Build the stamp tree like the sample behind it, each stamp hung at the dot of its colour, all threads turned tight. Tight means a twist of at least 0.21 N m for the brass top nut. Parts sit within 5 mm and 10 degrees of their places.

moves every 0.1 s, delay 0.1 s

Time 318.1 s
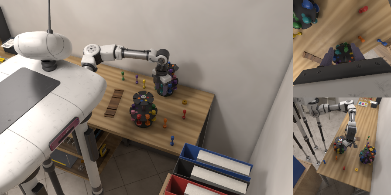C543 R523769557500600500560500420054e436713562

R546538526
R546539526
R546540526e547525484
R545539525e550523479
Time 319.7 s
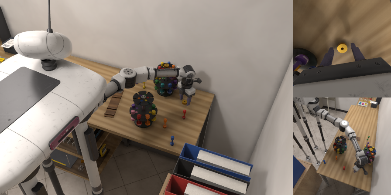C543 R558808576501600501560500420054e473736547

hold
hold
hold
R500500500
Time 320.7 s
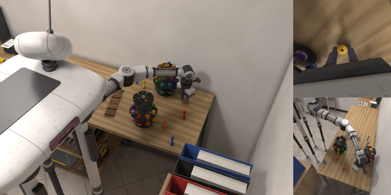C543 R555801575501600502567500426030e466730552

R463454474499466500500
R461455474499465500500e457468517
R459456474499465501500
R457456475499465501500
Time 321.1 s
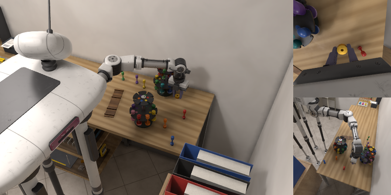C543 R540782564501600502593499464030e447717560

R457457475499465500500
R456458476499465500500e458470503
R455459476499465500500e459467499
R454461475499465501500e459465495
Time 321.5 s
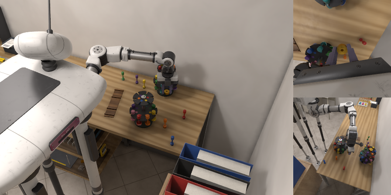C543 R525767555501600502600499507030e434708562

R452467473499465501500e457470493
R450475472500466501500e456484495
R452488475500469500500e458499498
R459499479499475500500
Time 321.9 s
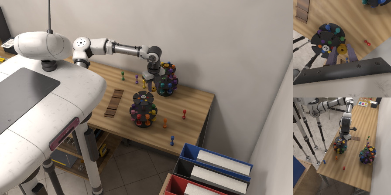C543 R502753543500600502581499558030e412697559

R476503488499485500500
hold
R500500499
hold
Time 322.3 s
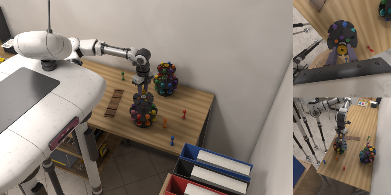C543 R494754539500600501569499572030e406697559

hold
hold
R500505500
R500509500
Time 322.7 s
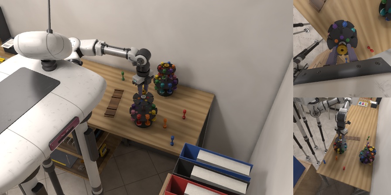C543 R494754539500600501569499572030e406698559

R500510500
R500508500
R500506500
R500505500
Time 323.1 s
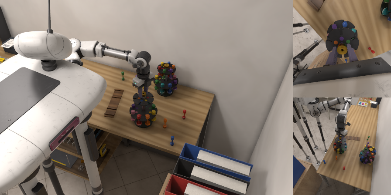C543 R494758539500600501569499572030e407699559

hold
hold
R500501501500516500500
R501501501500534500500
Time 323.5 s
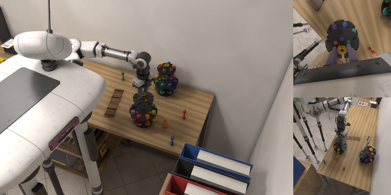C543 R494758539500600501575499567030e407701560

R501501501500548500500e502514504
R501501501500555500500
R501500501501558500500
R501500501501559500500e502520505
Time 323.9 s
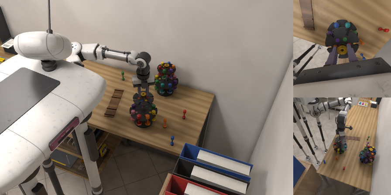C543 R494759539500600501600500499029e407708562

R501500500500559500500
R501500500500559500500e504516503
R501500500500558500500
R501500500500558500500e503512502
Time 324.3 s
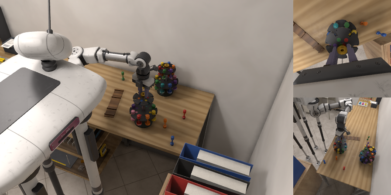C543 R494759539501600501567500425029e408715563

R501500500500558500500e499499500
R501500500500558500500e499494499
R500500500500558500500
R500500500500558500500e500501500
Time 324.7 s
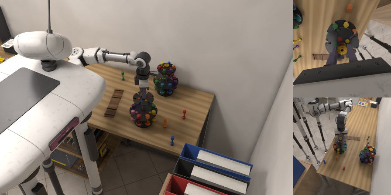C543 R494759538501600500490500400029e408716563

R500501500500559500500e499495499
R500501500500559500500
R500501500500558500500e502505501
R500501500500558500500e501494499
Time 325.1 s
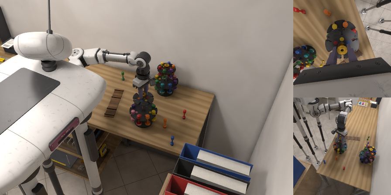C543 R494759538501600499420500440029e409717564

R500501500500558500500e499497500
R500501500500558500500e502501500
R500501500500558500500e501495499
R500501501500559500500e499498500
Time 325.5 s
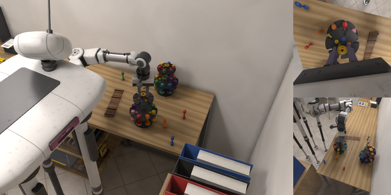C543 R494759538500600499402500519029e409715563

R500501501500559500500e502501500
R500501501500558500500e500498500
R500501501500558500500e499498500
R500501501500557500500
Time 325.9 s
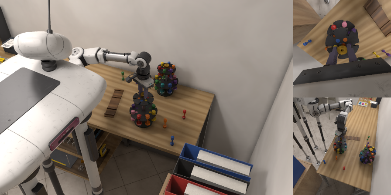C543 R494759538499600500448500585029e409714563

R500501501500549500500e502512502
R500501501500538500512
R500501501500522500500
R500501500500510500500
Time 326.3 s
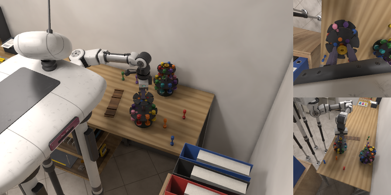C543 R494759538499600500500500600029e410718564

hold
R500500500
hold
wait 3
R501500500500483500500e499493499
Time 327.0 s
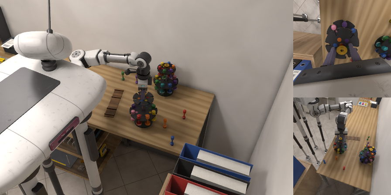C543 R494759539499600500503500600041e410719564

R501500500500466500500
R500500500500452500500e497488498
R500500499500445500500
R500500499500441500500e496484497
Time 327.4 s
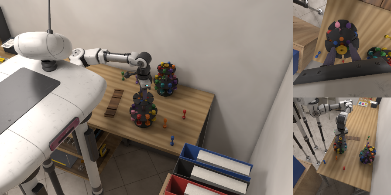C543 R494759539499600500454500589041e409714563

R500500500500440500500
R500500500500440500500e494482496
R501500500500441500500
R501500500500441500500e496478494
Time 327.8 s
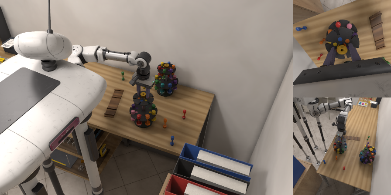C543 R494759538500600499403500523041e407707562

R500500500500441500500
R500500500500440500500e496478493
R500500500500440500500
R500499500500441500500e499495498
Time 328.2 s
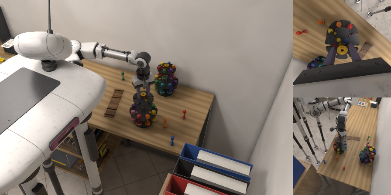C543 R494759538501600499418500443041e406699559

R500500500500441500500
R501500500500441500500e500502501
R501500501500440500500e501499500
R500500500500440500500e501506502
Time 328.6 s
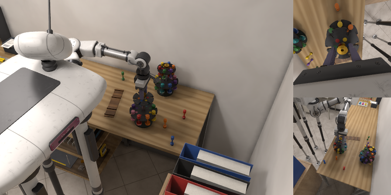C543 R494759538501600500488500401041e406699559

R500500501500441500500
R500500500500441500500e501502501
R500500500500440500500e501501501
R500500500500440500500
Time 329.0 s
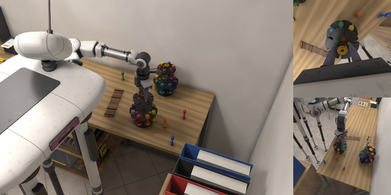C543 R494759539501600501567500426041e406699559

R499500501500441500500e501503501
R499500500500441500500
R500501500500441500500e499501501
R500500500500440500500e500499500
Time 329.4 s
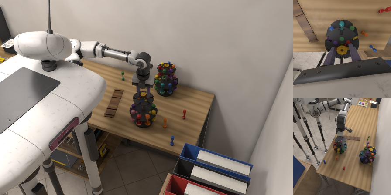C543 R494759539500600502600500501041e407699559

R499500500500442500500
R499500500500451500500
R500500500500462500479
R500499500500477499500e499490496
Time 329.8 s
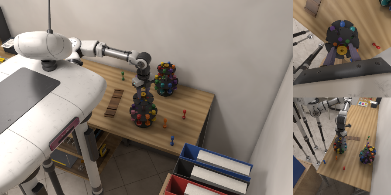C543 R494759539499600501572500569041e407696558

R500500500500490500500
hold
R501500500500500500500
hold
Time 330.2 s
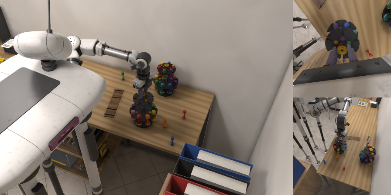C543 R494759539499600501561500579030e407694558

hold
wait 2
R500500501500516500500
R501500501500534500500
R501500501500548500500e500517506
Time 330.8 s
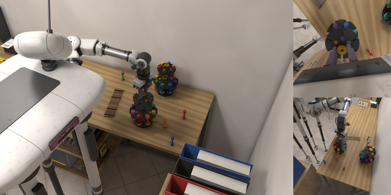C543 R494759539499600501572500569029e407697559

R501500501500555499500
R501500500500559500500e501519506
R501500500500560500500
R501500500500560500500e502518505
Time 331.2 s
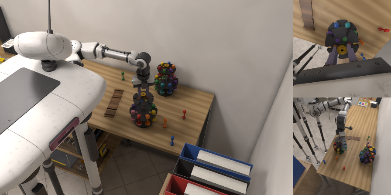C543 R494759539500600502600500499029e407705561

R501500500500560500500
R501500500500559500500e502518504
R501500500500559500500
R501500500500559500500e502515503
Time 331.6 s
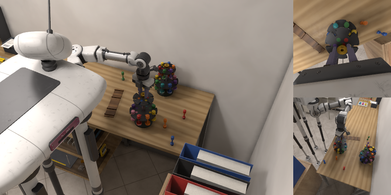C543 R494759539501600501565500424029e408713563

R501500500500559500500
R501500500500559500500e502511502
R501500500500560500500e499498500
R500500500500560500500e498498500
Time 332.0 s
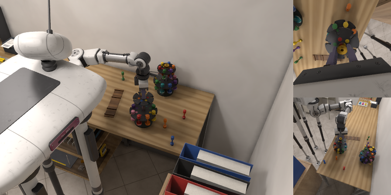C543 R494759538502600500487500401029e408716563

R500500500500559500500e500505501
R500500500500559500500e500495499
R500500500500559500500e500494499
R500500500500559500500e502501500
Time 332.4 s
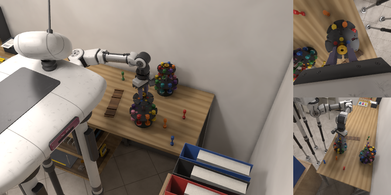C543 R494759538501600499417500445029e408715563

R500500500500559500500e502495499
R500500500500560500500e500497500
R500501500500560500500e502504501
R500501500500559500500e500498500
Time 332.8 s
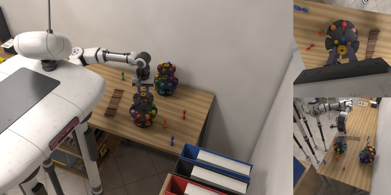C543 R494759538500600499403500526029e409716564

R500501500500559500500e501494499
R500501501500559500500
R500501501500558500500e502512502
R500501501500549500500
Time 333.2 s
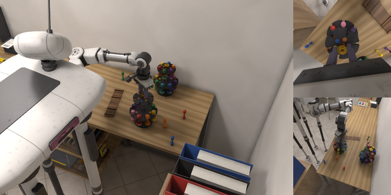C543 R494759538499600499455500589029e410717564

R500501501500538500512
R500500500500523500500
R500500500500510500500
hold
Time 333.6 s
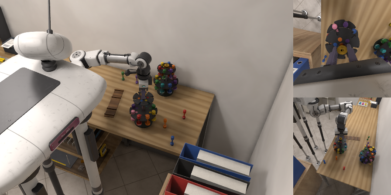C543 R494759538499600500500500600036e410720564

hold
R500500500500500500500
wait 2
R500500500500483500500e499493499
R500500500500466500500
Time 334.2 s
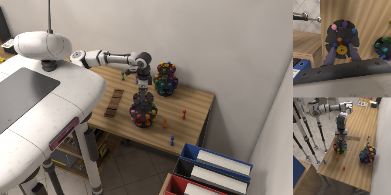C543 R494759538499600500499500600041e410719564

R500500500500452500500e496487498
R501500500500446500500
R500500500500442500500e497485497
R500500500500441500500
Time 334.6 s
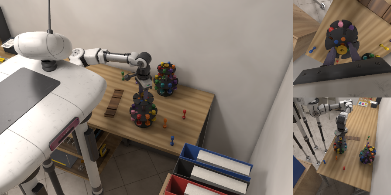C543 R494759538499600499435500576041e409714563

R500500500500441500500e496482496
R500500500500441500500
R500500500500441500500e496481495
R501500500500441500500
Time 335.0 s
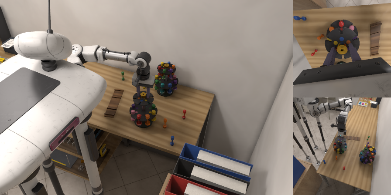C543 R494759538500600499400500502041e407707562

R501499500500442500500e497482495
R500500500500442500500e497480494
R500500500500441500500
R500500500500441500500e499494498
